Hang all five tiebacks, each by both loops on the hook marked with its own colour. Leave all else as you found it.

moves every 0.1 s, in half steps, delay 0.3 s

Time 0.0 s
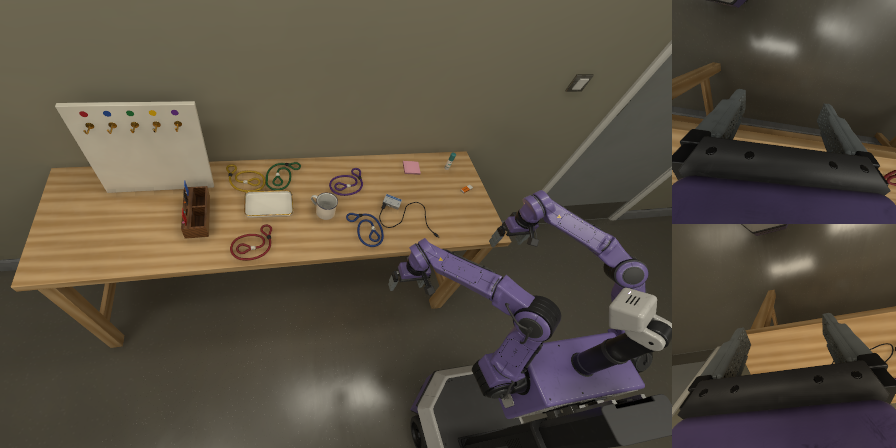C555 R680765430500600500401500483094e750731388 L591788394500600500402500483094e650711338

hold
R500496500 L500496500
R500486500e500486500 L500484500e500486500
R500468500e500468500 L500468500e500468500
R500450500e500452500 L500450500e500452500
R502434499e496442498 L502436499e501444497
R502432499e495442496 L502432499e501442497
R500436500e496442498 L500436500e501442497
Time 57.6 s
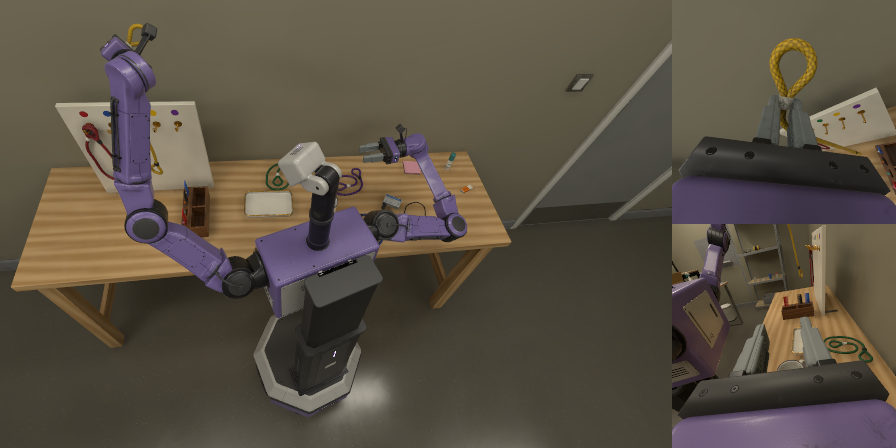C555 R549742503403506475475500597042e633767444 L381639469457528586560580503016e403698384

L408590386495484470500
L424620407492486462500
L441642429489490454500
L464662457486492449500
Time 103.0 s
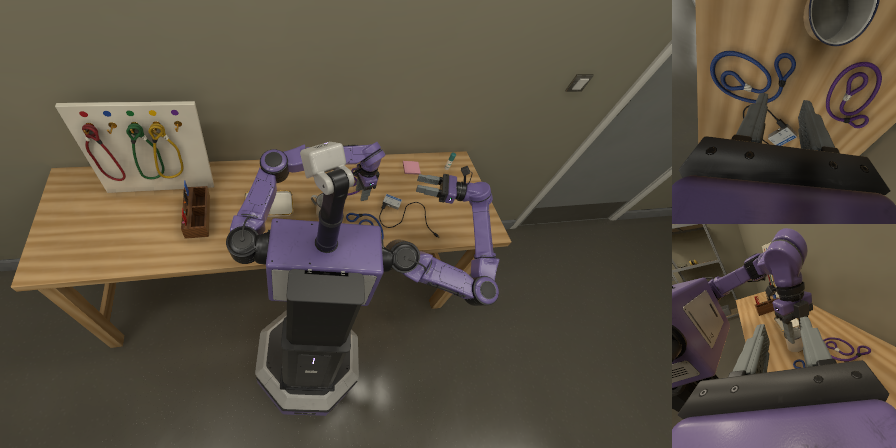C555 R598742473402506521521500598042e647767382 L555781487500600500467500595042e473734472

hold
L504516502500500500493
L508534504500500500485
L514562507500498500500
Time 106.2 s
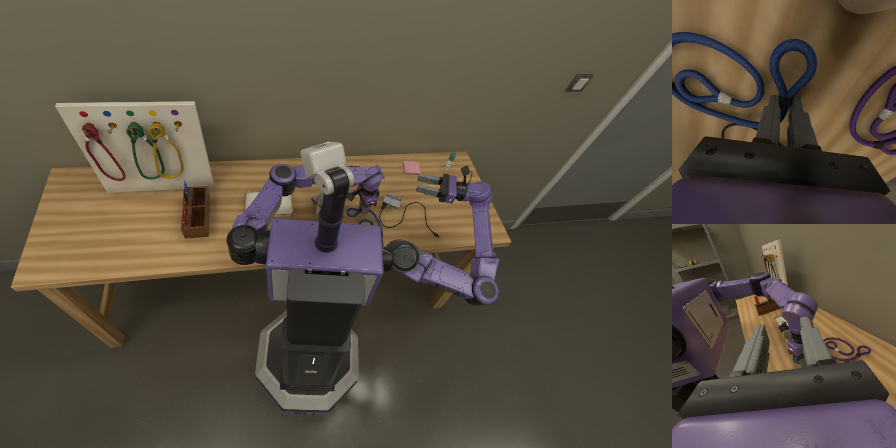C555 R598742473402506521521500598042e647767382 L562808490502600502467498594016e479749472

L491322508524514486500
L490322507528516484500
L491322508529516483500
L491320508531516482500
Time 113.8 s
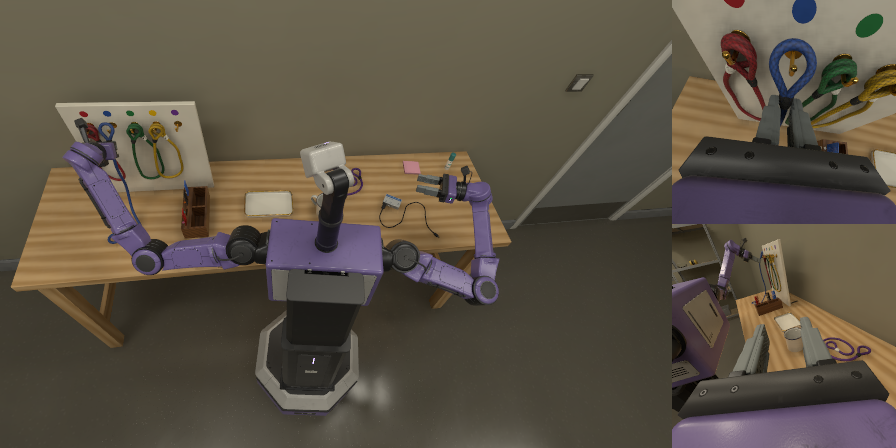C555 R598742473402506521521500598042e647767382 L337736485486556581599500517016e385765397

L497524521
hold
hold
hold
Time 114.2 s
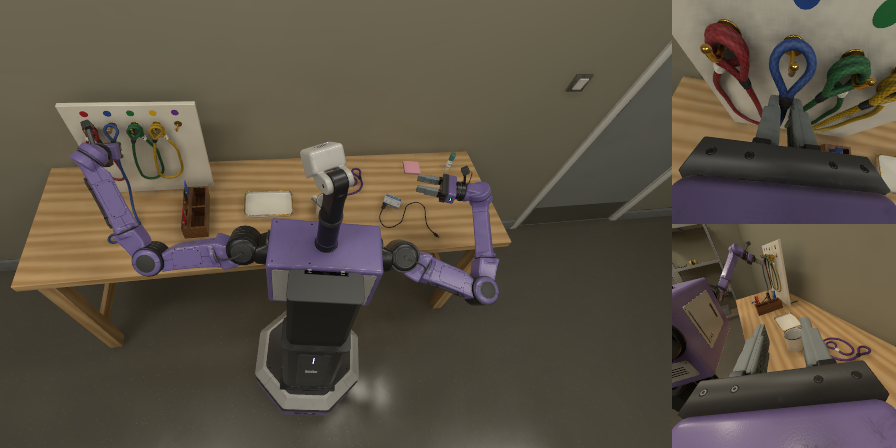C555 R598742473402506521521500598042e647767382 L336742490486556582599500517016e385766396

hold
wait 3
L500502500500500500516
hold
hold
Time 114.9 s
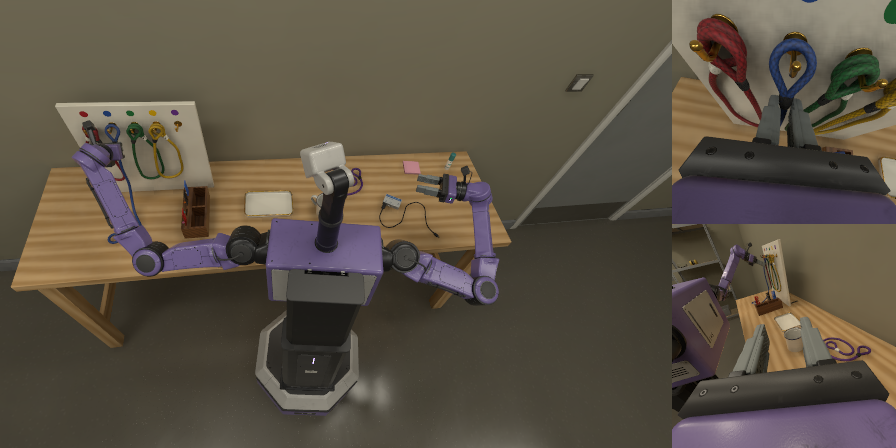C555 R598742473402506521521500598042e647767382 L336744491486556582599500517016e385766396

hold
L501496490499500498511
L504492473498498497500
L506490441492492488500
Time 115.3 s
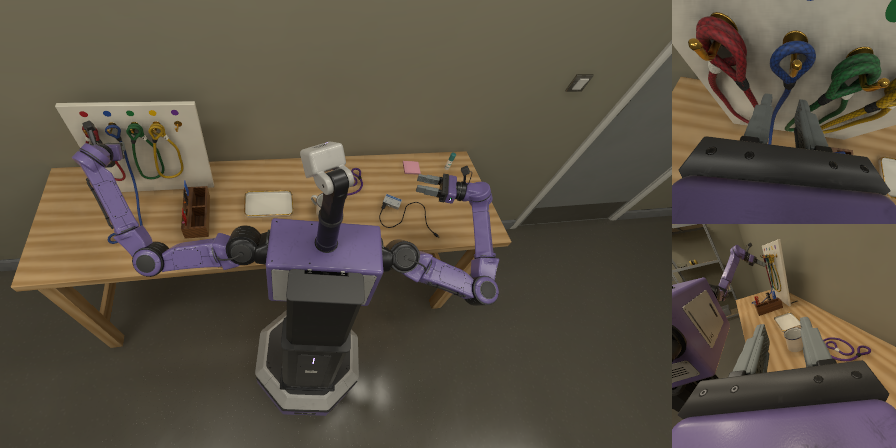C555 R598742473402506521521500598042e647767382 L336744491486556582599500517032e385767396

L507494402487484477500
L503508374478470459500
L495532362469454442500
L488558369458438429500
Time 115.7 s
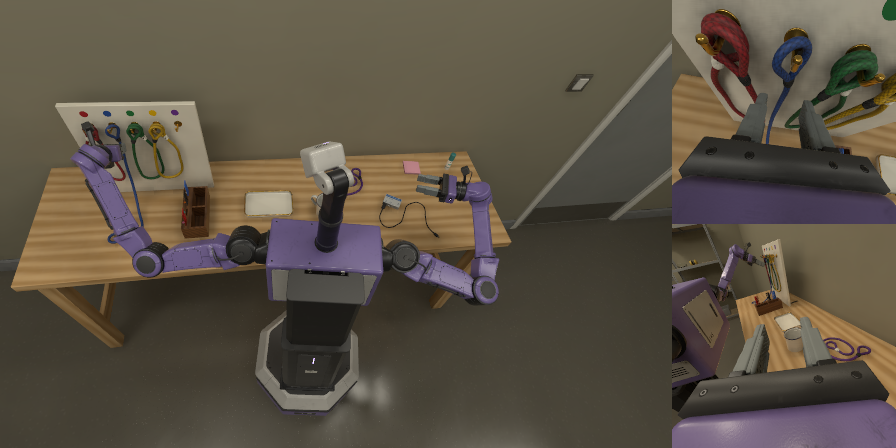C555 R598742473402506521521500598042e647767382 L337743486486558580598497519043e386767394

L480580386451424422500
L478598405446414426500
L475610418443406432500
L476622427441402440500
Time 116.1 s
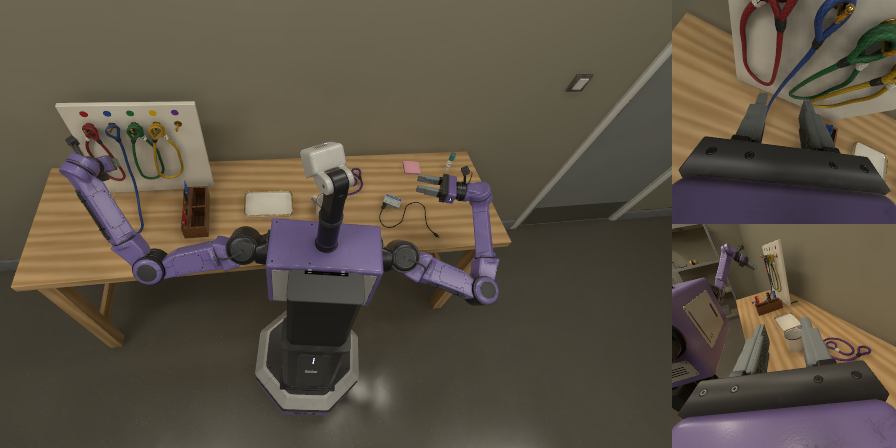C555 R598742473402506521521500598042e647767382 L336748466488574566586475544043e386766388

L477632436441400450500
L482640444444404463500
L486644454448410472500
L491632465456424481500
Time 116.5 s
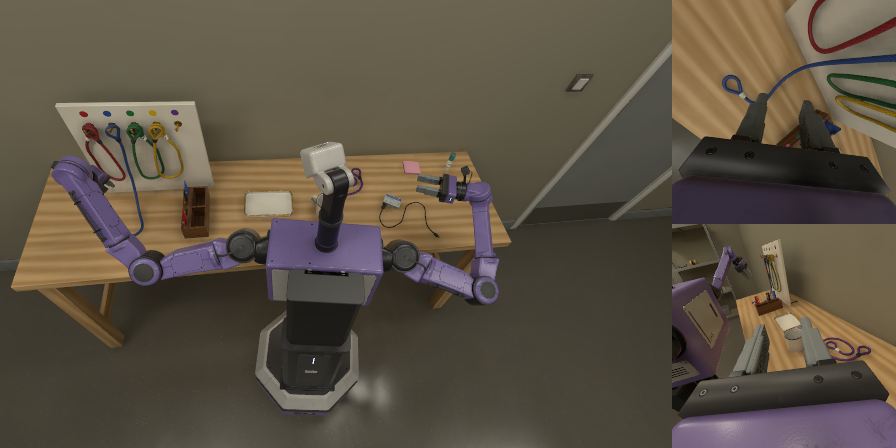C555 R598742473402506521521500598042e647767382 L332763454493591540549468581043e386763386

L495606477466444489500
L498570487479464494500
L498538494489482498500
hold
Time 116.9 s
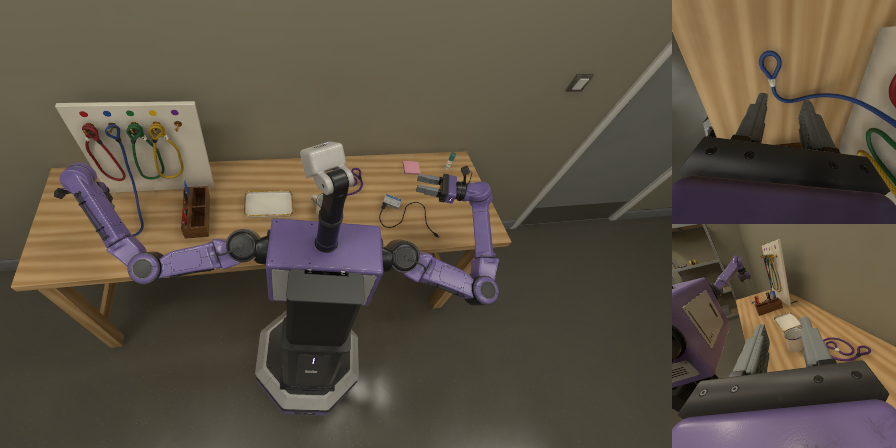C555 R598742473402506521521500598042e647767382 L330787446499600507493493599043e386763387

hold
hold
hold
L509516503500500500497
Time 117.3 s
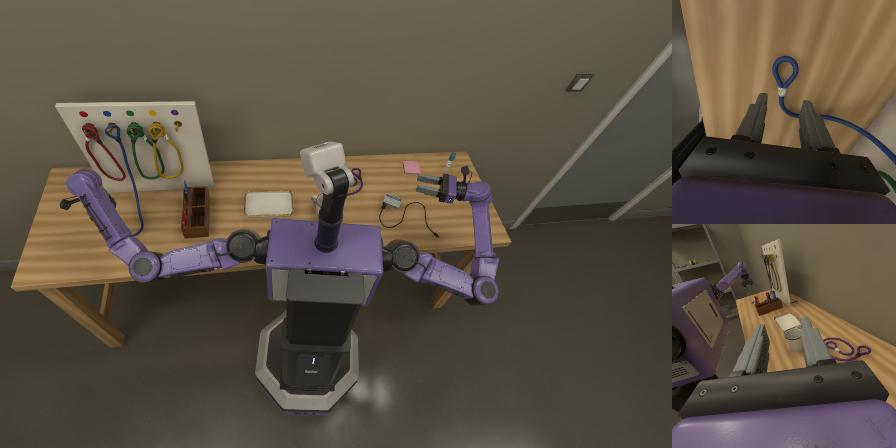C555 R598742473402506521521500598042e647767382 L329794445500600500481500598043e386764388

L519536504
L529568505
L533590507501500502500
L532602505
L526598507
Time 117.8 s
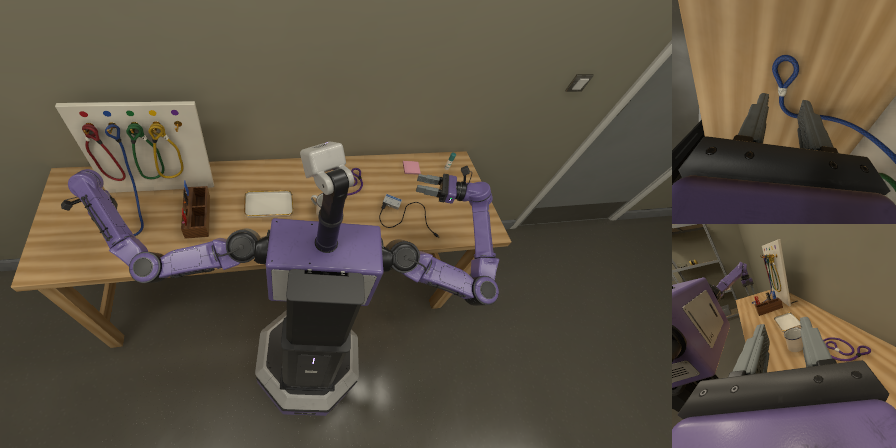C555 R598742473402506521521500598042e647767382 L330796445500600500481500598040e386765387

L517578503
L508554502
L503530501
hold
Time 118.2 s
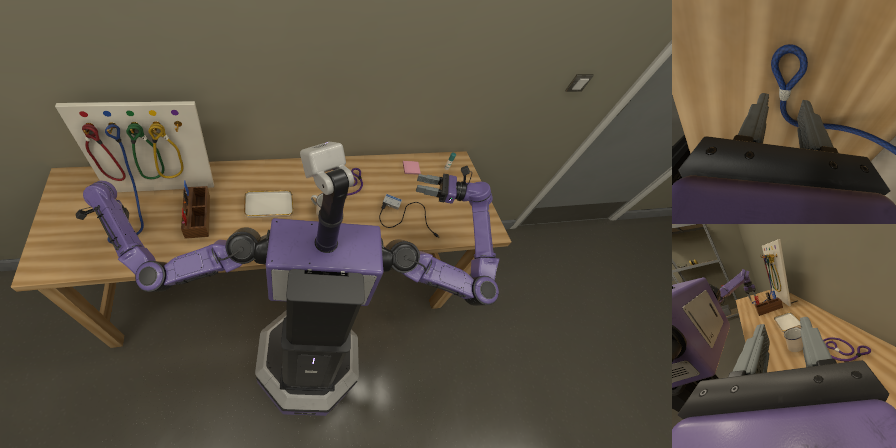C555 R598742473402506521521500598042e647767382 L335811446500600500481500598040e390774384

hold
hold
L502500499500500500461
hold
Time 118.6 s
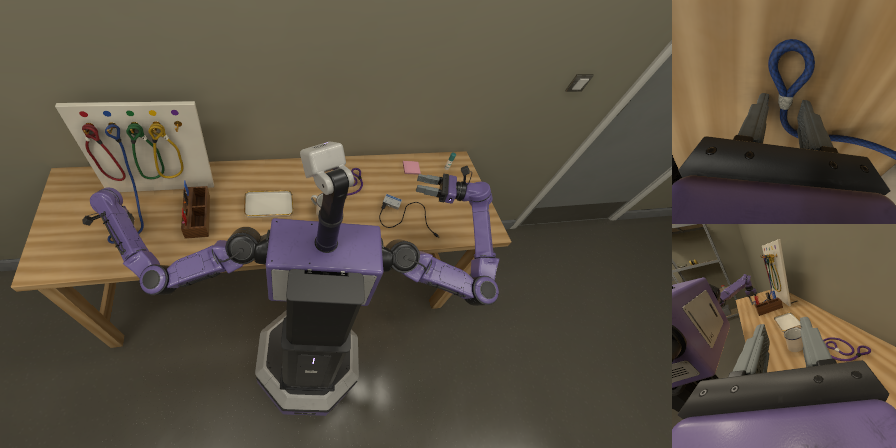C555 R598742473402506521521500598042e647767382 L336818446500600500481500598040e391777384

hold
L500500500
hold
hold
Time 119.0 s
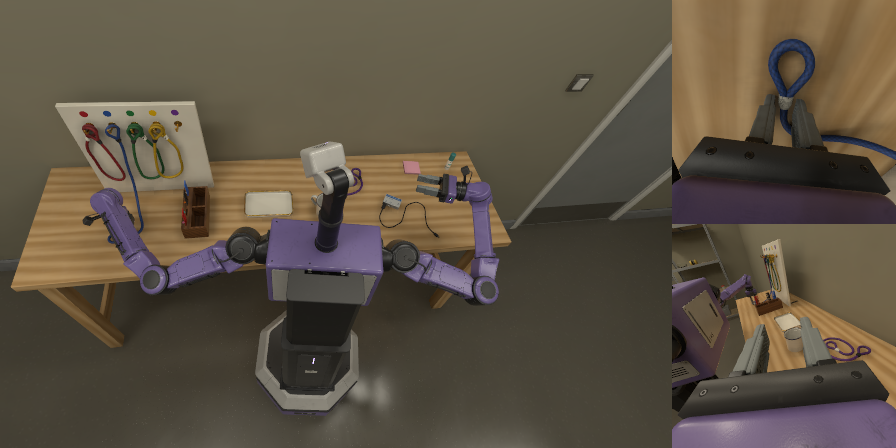C555 R598742473402506521521500598042e647767382 L336818446500600500481500598016e391777384

L499484503506506501500
L500462507511514502500
L499424517526532507500
L502394528539548512500
L502370539552564521500
L503360548559574528500
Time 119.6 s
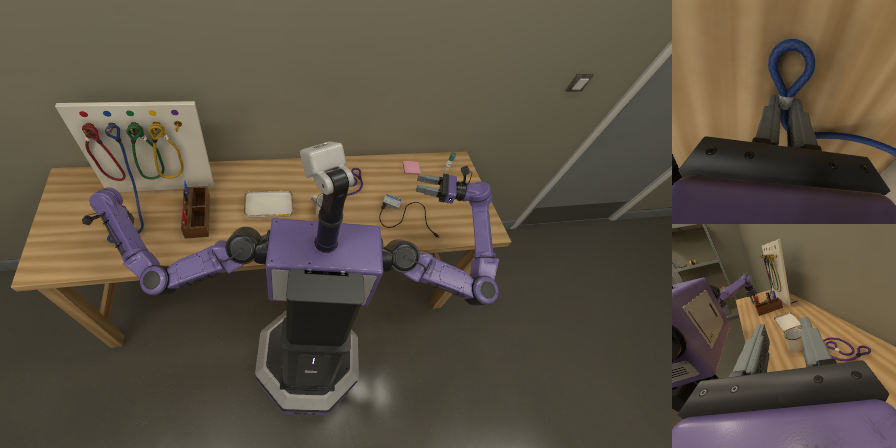C555 R598742473402506521521500598042e647767382 L336816446499600502484498599016e391777383

L502356557563578537500
L502358561565580548500
L503358565568576558500
L504360567568574566500
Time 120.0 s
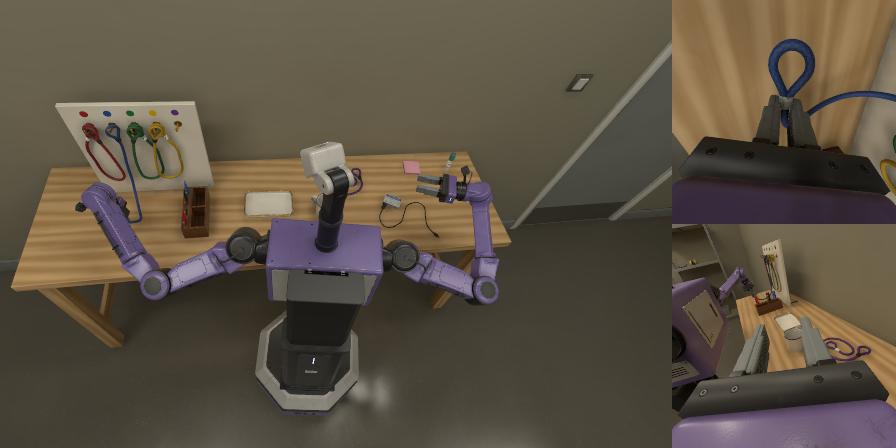C555 R598742473402506521521500598042e647767382 L337795453495595531520470593016e393778380

L503360570567568573500
L503360573565562579500e505528530
L502360575562552583500e502514518
L501364578560542583500e497500509
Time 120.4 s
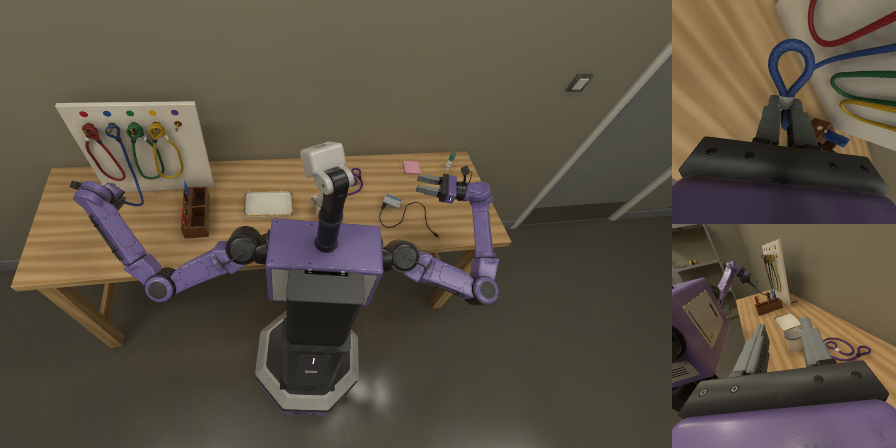C555 R598742473402506521521500598042e647767382 L337773463489575566565456561016e394783384

L499374578554532574500e493490507
L498392573545522564500e489488517
L497420560534514547500e489488517
L495448544523508531500e492490513
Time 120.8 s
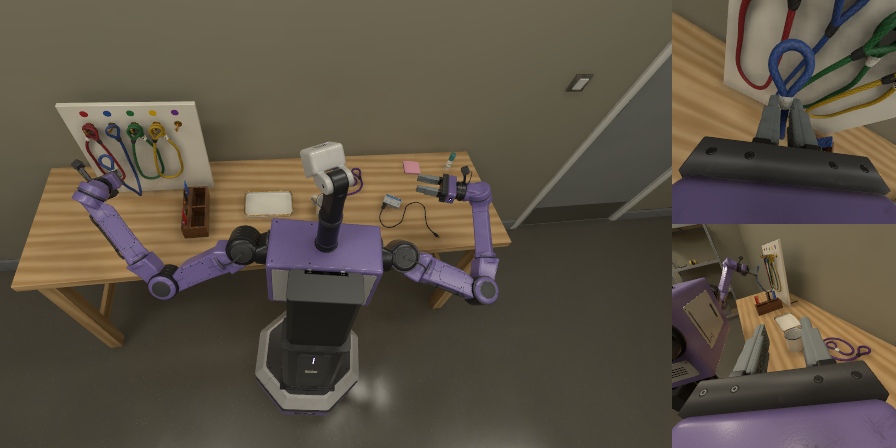C555 R598742473402506521521500598042e647767382 L337754473486547587592473529016e394784386

L496472527
hold
hold
L501498502501500502500
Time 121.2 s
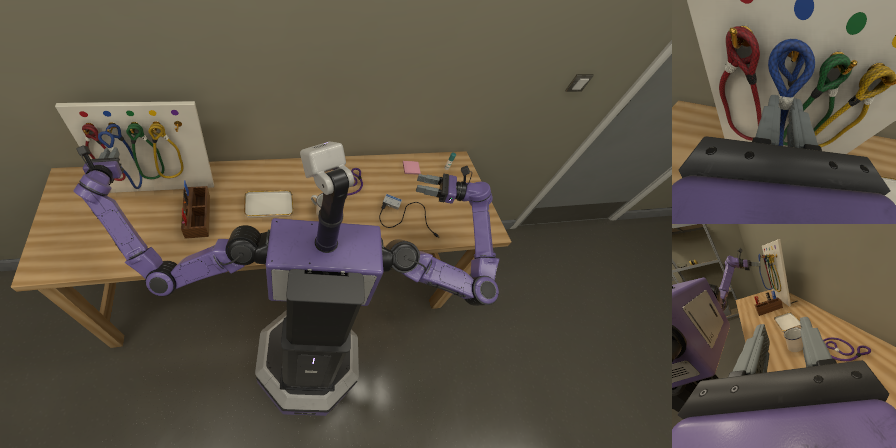C555 R598742473402506521521500598042e647767382 L337739484485522596599498516016e392782388

hold
hold
hold
hold
